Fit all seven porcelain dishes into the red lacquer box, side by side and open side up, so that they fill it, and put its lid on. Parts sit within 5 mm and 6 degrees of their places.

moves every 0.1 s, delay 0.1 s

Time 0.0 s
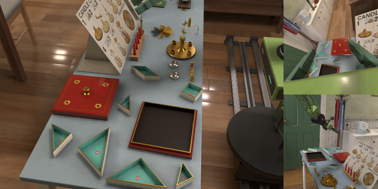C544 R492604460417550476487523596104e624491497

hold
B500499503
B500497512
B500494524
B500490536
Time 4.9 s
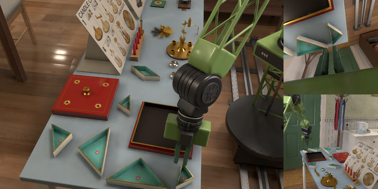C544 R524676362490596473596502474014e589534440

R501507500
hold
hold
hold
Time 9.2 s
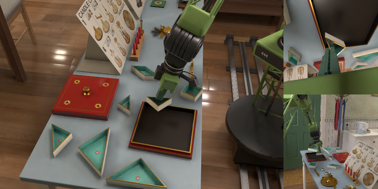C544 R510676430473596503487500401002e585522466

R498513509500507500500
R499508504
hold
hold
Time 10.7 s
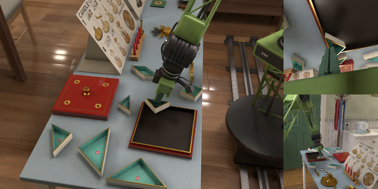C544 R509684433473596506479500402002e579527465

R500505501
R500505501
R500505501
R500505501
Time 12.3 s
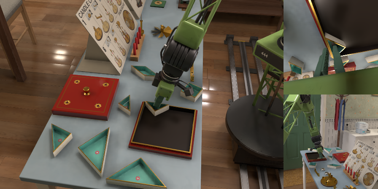C544 R510688434473596506479500402015e577529464

R500499500
R499491499499501501500
R496482498498504502500
R481478490495513502500
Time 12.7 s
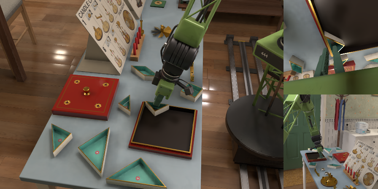C544 R509685434472596505477499403014e578528464

R462480480492523503500
R452488475490531502500
R449496473489536500500
R448501473488538498500
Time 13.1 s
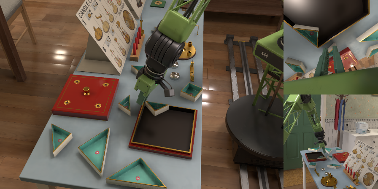C544 R492678425471596504442486419014e576529464

R450501474486539497500
R451500474485540496500
R450501474485540495500
R450501472484539494500
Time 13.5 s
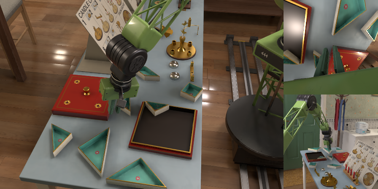C544 R470678413479598499406480471014e563542460

R449500472483537494500
R448501472484534494500
R449501472484530494500
R456505476486522495500
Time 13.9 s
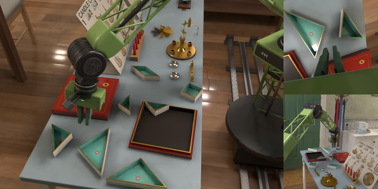C544 R448678401485598486405490528014e548559458

R465509482490515497500
R479510489494509498500
R492509495497504499500
hold
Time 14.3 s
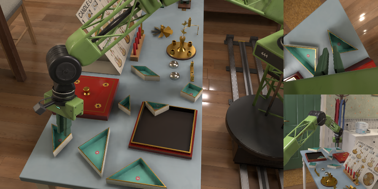C544 R435682394487596476412500548014e538574457

R500501500
hold
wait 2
R499505500
R499511500500501500500
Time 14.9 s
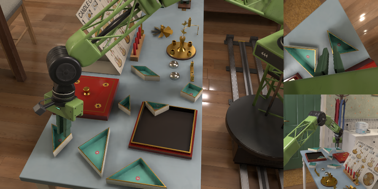C544 R435682394487596476413500549014e538575457

R499516499
R500516499
R500513500
R500507500
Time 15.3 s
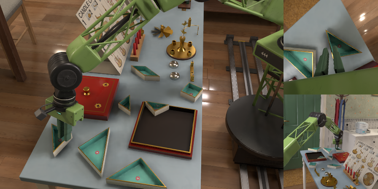C544 R435688393486596476413500549014e536578456

R500502500
R500501500
hold
hold
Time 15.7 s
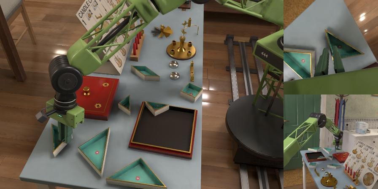C544 R435690393486596476413500549014e536579456

R500500500500500500486
hold
hold
hold
hold
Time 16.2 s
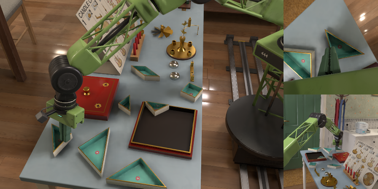C544 R435690393486596476413500549003e536579456

hold
R500499500
R500494500
R501486500
R507473502
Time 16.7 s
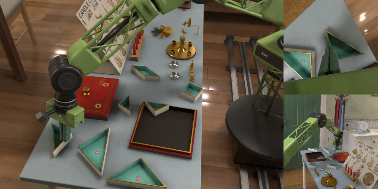C544 R435689393486596476413500549002e536579456

R517463504500499500500
R533467508500497500500
R547481511501496500500
R554492512501496500500
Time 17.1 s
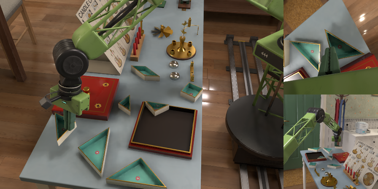C544 R443676395487596475412500547002e543565459

R556496512500496499500
R555499513500496499500
R555500513500495499500
R556500513501495499500
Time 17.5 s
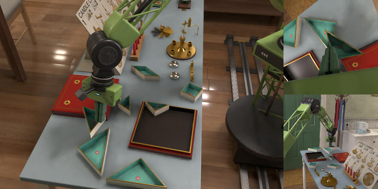C544 R467674401488596475409500542002e557547463

R556500513501495499500
R557499512500494500500
R556500513500494500500
R556500513501495499500
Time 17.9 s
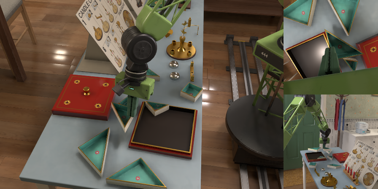C544 R492674406490596474406499535002e570533466

R556500513501495499500
R556500512500495499500
R555500513500496499500
R553501512500496499500
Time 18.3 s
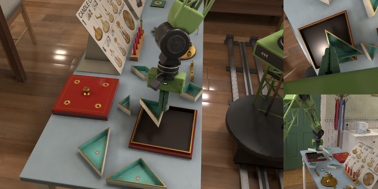C544 R517674412492596473404499527002e582523468

R549502511500496500500
R537508509
R525513506501499499500
R513513503501499499500
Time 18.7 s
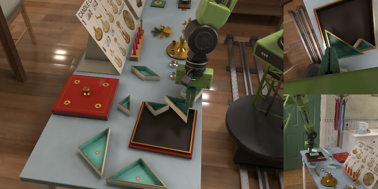C544 R537676417493596473403499523002e592517469

R504507501
R501503500
R500501500
hold
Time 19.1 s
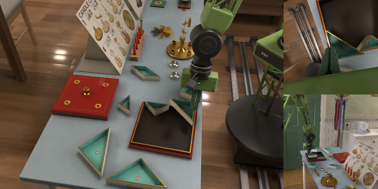C544 R541680418494596474402500522002e591518468

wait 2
R500500500
R500502500
R500504500
R500505500
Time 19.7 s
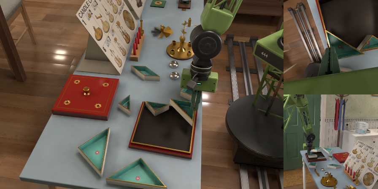C544 R541680418494596474402500522002e591518468

R499505500
R499505500
R499505500
R499504500
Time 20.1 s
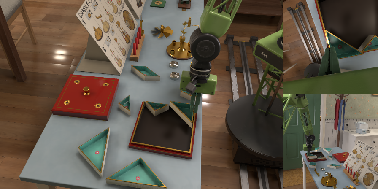C544 R541683418494596474402500522002e589520466

R499505500
R500505501
R501505501
R502505501
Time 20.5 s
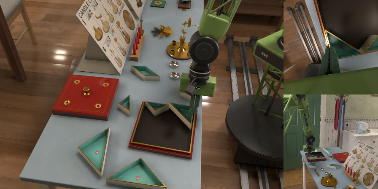C544 R540685418494596474402500522002e587521465

R502505502
R501505502
R501504502
R501504501
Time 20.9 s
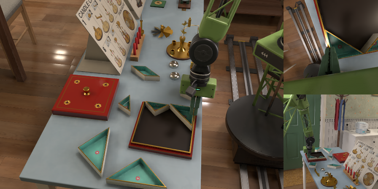C544 R541687419494596474402500522002e586522465

R501504500
R500504500
hold
R500500500
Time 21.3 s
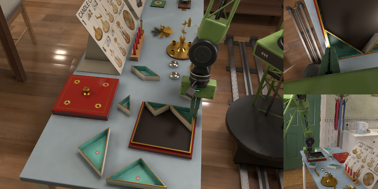C544 R541688419494596473402500522002e585523464

hold
hold
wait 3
R500500500500500500510
R500500500500500500508
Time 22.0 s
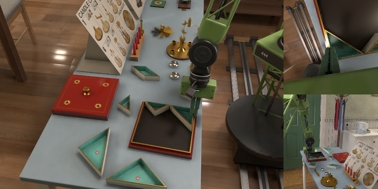C544 R541688419494596473402500522002e585523464

hold
hold
R500494501500500501500
R499485501500499502500
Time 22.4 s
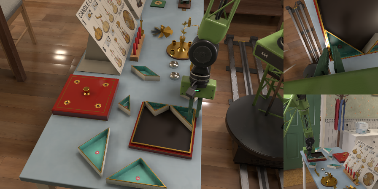C544 R541688419494596473402500522014e585523464

R493478512501496503500
R482478531503491504500
R475483544505487504500
R474492547508484504500
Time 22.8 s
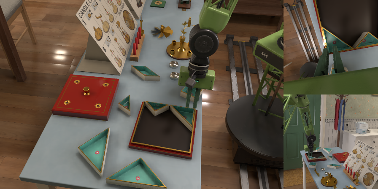C544 R537680425491596475401495515014e589518472

R474499545510482504500
R475501543511482503500
R476501542512482503500
R476501542513481504500
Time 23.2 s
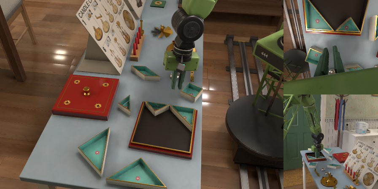C544 R526678445491599486401489488014e585517482

R476501544514480504500
R475501545515480504500
R472501548516481504500
R470500551516482503500
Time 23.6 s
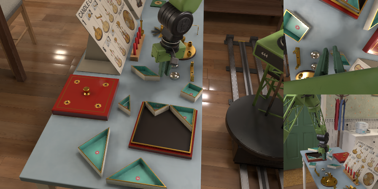C544 R516678465488599502410490457014e580518487

R473504546514485502500
R479508536511490501500
R488510521507495500500
R495509508503497500500
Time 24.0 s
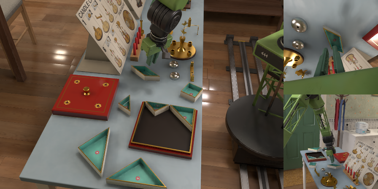C544 R504680485483597518422498437014e574521493

R499505501
R500501500501500500500
hold
hold
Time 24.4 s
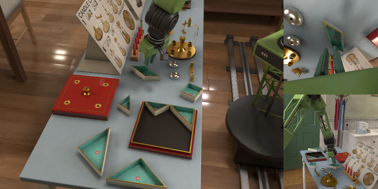C544 R503682487482596521424500435014e571523493

hold
R500504500
R500509500
R500515500
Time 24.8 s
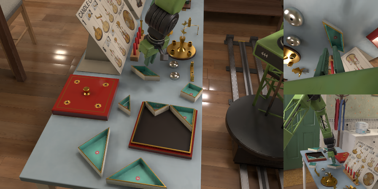C544 R503683487482596521424500435014e571523492

R500518500
R500518500
R500515500
R500510500
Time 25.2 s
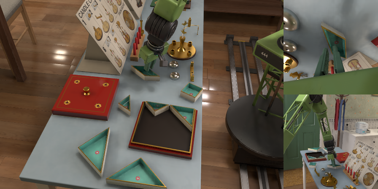C544 R503690487482596521424500435014e566527491

R500506500
hold
hold
R500500500
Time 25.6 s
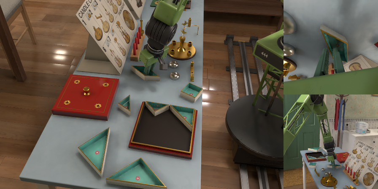C544 R503693487482596521424500435014e564529490

hold
R500500500500500500486
hold
hold
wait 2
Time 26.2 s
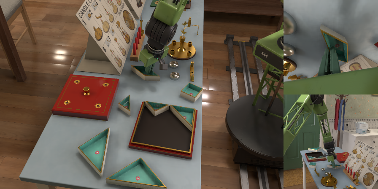C544 R503693487482596521424500435003e564529490

hold
hold
R500495500
R500487499500499500500
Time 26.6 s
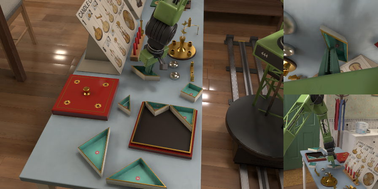C544 R503693487482596521424500435003e564529490

R502473494500495500500
R504464485500489500500
R508468470500480500500
R510480457500472500500
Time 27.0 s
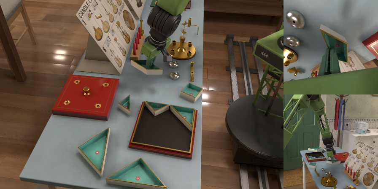C544 R504680482480596519433500426003e572522491

R512491449500466500500
R513497449499463500500
R511500455499466500500
R509500463499470500500
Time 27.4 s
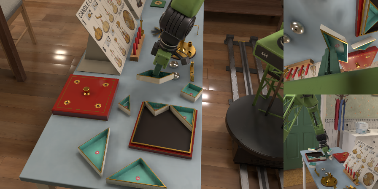C544 R510677460473596506479501402003e581518484

R508501467499473500500
R507501472499477500500
R507501475500479500500
R507500477500480500500
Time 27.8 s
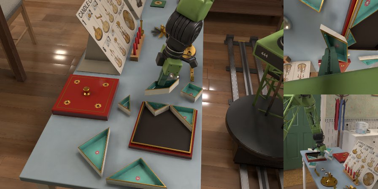C544 R513677446473596495517500402003e584518479

R506500477500481500500
R505500478499481500500
R506500478499482500500
R506500478500482500500
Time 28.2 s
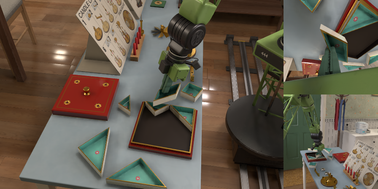C544 R516677436475596488545500411003e585518476

R507500477500481500500
R507500477500481499500
R508499474500479500500
R508499470500477500500
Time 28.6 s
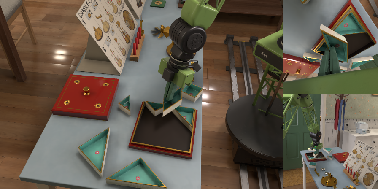C544 R519677426480596481569500427003e585520472

R509500468500477500500
R511501462499475500500
R512502457499473500500
R511507463500478499500
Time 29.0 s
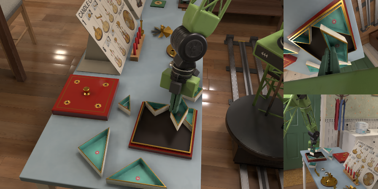C544 R523677410488596475591500458003e586522466

R508512473500485499500
R504511485499491500500
R501507495499496500500
R500502501500498500500
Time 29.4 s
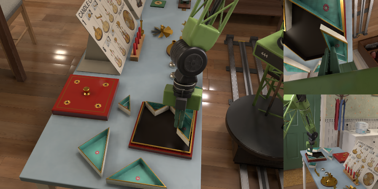C544 R526682400494596473597500477003e584527458

R500501501
hold
R500500500
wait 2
R500501500
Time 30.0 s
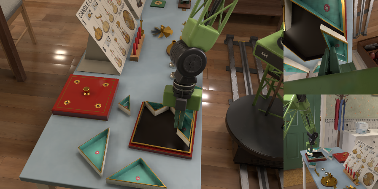C544 R526682400494596473598500478003e583527458

R500503500
R500504500499501500500
R500505500
R500505501
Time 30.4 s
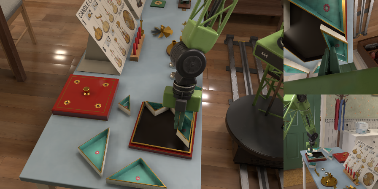C544 R526684400494596473597500478003e583528458

R500505501
R500505501
R500505500
R500505500
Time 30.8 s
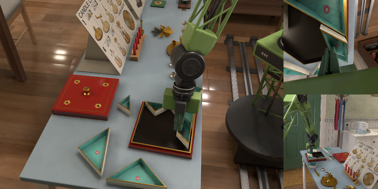C544 R526686401494596473597500478003e581529457

R501505500
R501505500
R501505499
R501505499
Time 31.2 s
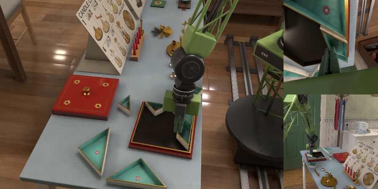C544 R526688400494596472597500478003e580530456

R501505499
R501504499
R501504500
R500505500
